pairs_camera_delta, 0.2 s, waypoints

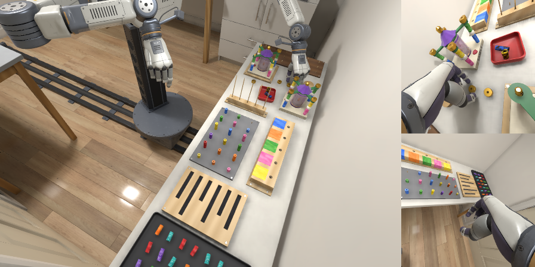R -119 -187 751, -3 58 81, 38 76 -53, 17, tips 15 24 125, 15 69 126, 6 43 74, -10 40 66, -22 39 60. L 435 -247 1048, -4 58 81, -19 -80 57, 16, tips 15 -25 124, 15 -69 126, 7 -44 74, -10 -40 66, -21 -39 60. Base. Camera 1517, 4 -58 -81

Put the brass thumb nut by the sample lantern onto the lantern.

R: position x=+0 y=+0 z=+0 rotation rx=+0.2 ry=-0.2 rz=-0.3 grip=+1 thumb thumb_x=+0 thumb_y=+0 thumb_z=+0 index index_x=+0 index_y=+0 index_z=+0 middle middle_x=+0 middle_y=+0 middle_z=+0 ring ring_x=+0 ring_y=-1 ring_z=+0 little little_x=+0 little_y=+0 little_z=-2 | L: position x=-1 y=+4 z=+6 grip=-1 thumb thumb_x=+0 thumb_y=+0 thumb_z=+0 index index_x=+0 index_y=+0 index_z=+0 middle middle_x=+0 middle_y=+0 middle_z=-1 ring ring_x=+0 ring_y=+0 ring_z=+0 little little_x=+0 little_y=+0 little_z=+0 | base forward=+0 left=+0 turn_left=+0.0
